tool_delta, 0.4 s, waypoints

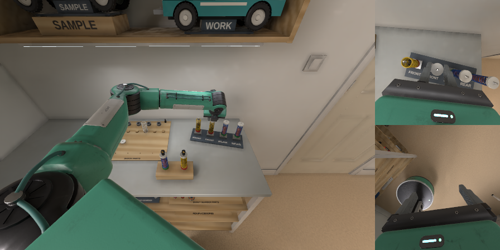R 550 512 6, 0 100 0, 86 0 -51, 110. L 145 515 634, 6 87 49, 99 0 -13, 31. Base. Head 31 41. Camera 657, 0 66 75, 100 0 0

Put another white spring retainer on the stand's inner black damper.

R500500500500500500500 L499499502500500500516 B500500500 E499500
